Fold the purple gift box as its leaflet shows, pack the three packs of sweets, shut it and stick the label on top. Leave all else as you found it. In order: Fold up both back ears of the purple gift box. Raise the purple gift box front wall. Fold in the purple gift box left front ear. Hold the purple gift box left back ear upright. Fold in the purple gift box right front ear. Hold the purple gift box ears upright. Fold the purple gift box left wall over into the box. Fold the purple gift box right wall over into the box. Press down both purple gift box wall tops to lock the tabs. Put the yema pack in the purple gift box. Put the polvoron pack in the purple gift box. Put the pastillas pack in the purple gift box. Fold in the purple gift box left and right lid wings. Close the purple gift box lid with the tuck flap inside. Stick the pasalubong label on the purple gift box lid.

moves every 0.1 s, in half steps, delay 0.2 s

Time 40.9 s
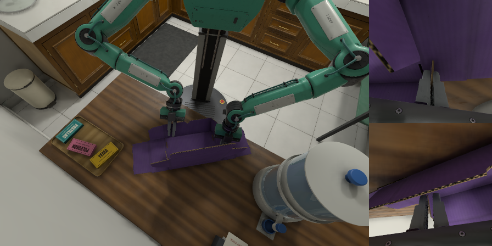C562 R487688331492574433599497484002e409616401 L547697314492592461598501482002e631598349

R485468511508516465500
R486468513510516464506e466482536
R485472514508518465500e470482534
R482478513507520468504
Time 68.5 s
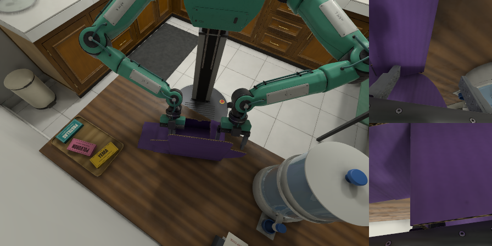C562 R487696322491574433599500487003e415619396 L546680310493587450599500486085e638600352

L482556504500500500500e471532499
L491556504500500500481e476528500
L499548503
L505542502502500499480
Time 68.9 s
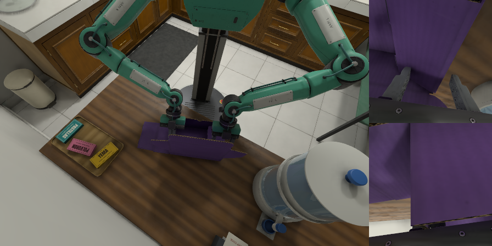C562 R487696322491574433599500487003e415619396 L543689311493586450599500486047e632607352

L515530499
L518524500500502500490
L520516499500502500472
L517512498500500500500
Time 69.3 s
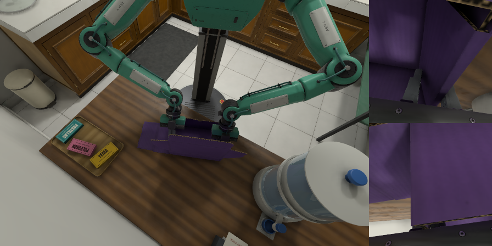C562 R487696322491574433599500487003e415619396 L545696311493586450599500486023e633610353

L515512499
hold
hold
hold
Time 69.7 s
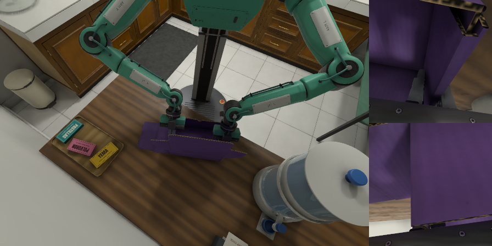C562 R487696322491574433599500487003e415619396 L545696311491586450599502485017e634611354

hold
hold
hold
hold
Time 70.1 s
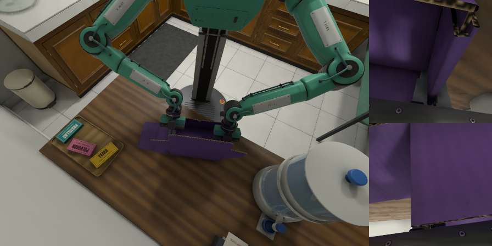C562 R487696322491574433599500487003e415619396 L546696311492586450599500486009e634610353

R501508502498498501527
hold
hold
hold
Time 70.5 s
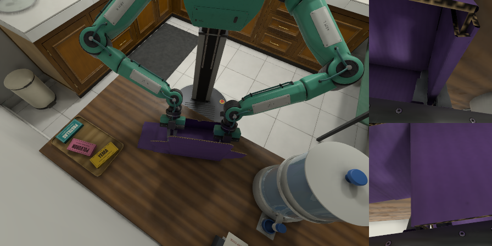C562 R487696322492574433599500488030e415619396 L546696311493586450599500486009e634610353

R499506503498500501506
R499502503
R498488505502500499500
R497458512514500493500
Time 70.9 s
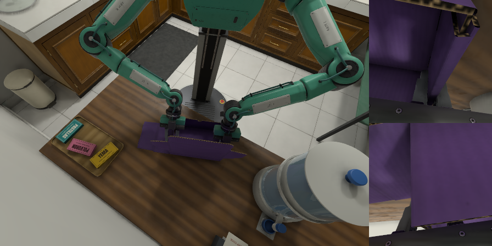C562 R487696322492574433599500487036e415619396 L546696311493586450599500486009e634610353

R497428517525500488500
R496414520531500485500e471428499
R490424520532500483489
R470444512529498477500
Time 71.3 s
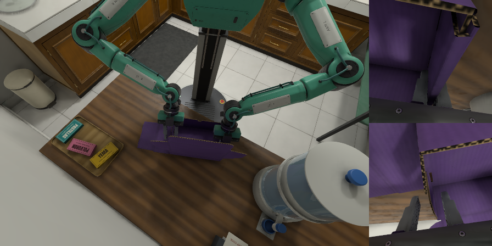C562 R486682326499585448599494487036e410609397 L546696311493586450599500486009e634610353

R447466505525498473475
R429482501518496469500
R421492498513496467491
R414502497509498469500 L507510501502500504500
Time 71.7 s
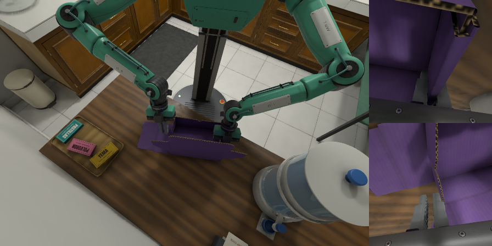C562 R474676327517591462596476487000e400601406 L546696311493586450599500486009e634610353

R412512498507498472500e465496557 L507510501503500507500
R407526500504498476500e473506551 L507510501502500508500
R406532503501498479500e479514548 L507510501502500508500
R402538505500498482500e483518544 L507510501502500508500
